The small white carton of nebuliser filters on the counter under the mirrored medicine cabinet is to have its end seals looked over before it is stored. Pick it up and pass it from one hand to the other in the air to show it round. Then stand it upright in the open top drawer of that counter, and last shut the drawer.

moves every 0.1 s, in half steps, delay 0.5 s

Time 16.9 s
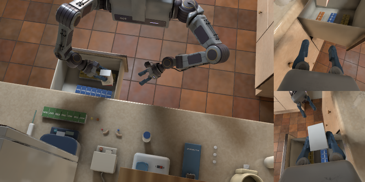C571 R455833384577562484488489401034e423749412 L499854389421554469488536593045e585789389

R501620511 L467562621517452511500e454648690
R499602507499502502500 L455546624517452511500e447620709
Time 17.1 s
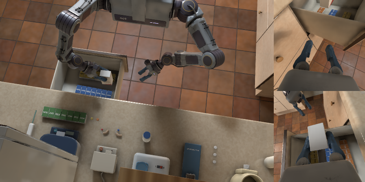C571 R455842387577563486486495401034e422753411 L499860394423553465481533592031e584797390

R499576504 L439520618515452509500e433586714
R500550500 L424492605514454508500e418554710
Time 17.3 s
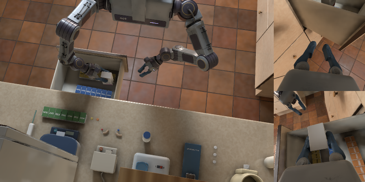C571 R454856390576563488484500401034e419768407 L498870405427553457466527590009e579820400

R500528497 L410460580514460508500e408524691
L404436549512464507500e400502665
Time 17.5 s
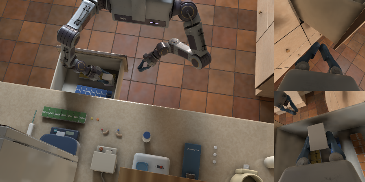C571 R454867392576564489485501401034e418778406 L496876414432554451454521586000e576833414

L408422517509472505500e404486631
L419424493508478503500e416478602
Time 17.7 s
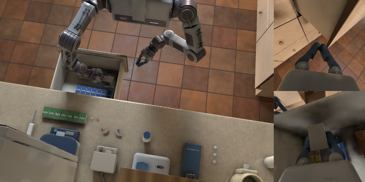C571 R455874392576564489484501401034e418782406 L494880422435554446446517582000e574838422

L439438483e435476574
L462458483503492502500e459482549
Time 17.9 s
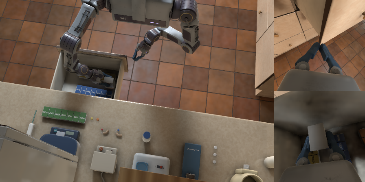C571 R455879393576564488484500401034e417788407 L486879433442555440433511574000e564845447

L480474487e478488528
hold
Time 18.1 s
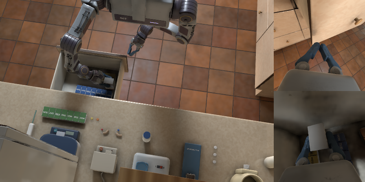C571 R455880392576564488484500401034e417788407 L478874438447556437427507568000e557844459

L495494496499498502500
hold
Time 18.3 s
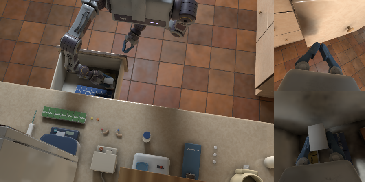C571 R454880392576564488484500401034e417788407 L472868437451558435423505563000e551842466

hold
hold
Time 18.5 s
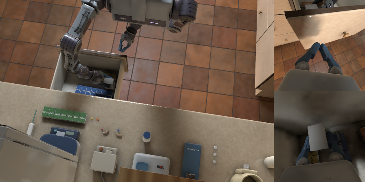C571 R454880392576564487484500401034e417788407 L469865436452558435422505562000e548841469

hold
R500504500
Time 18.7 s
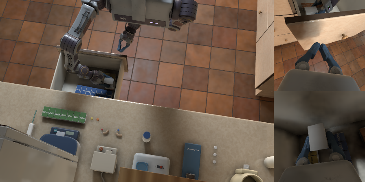C571 R454880392576564487484500401034e417788407 L468864436452558434421504562000e548841470

R500510500
R500514500
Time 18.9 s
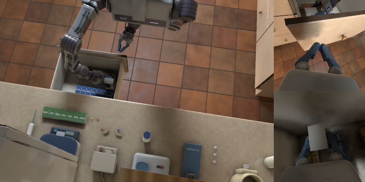C571 R454880392576564487484500401034e417788407 L468864436452558434421504561000e548840470

R500514500
R500514500
R500514500
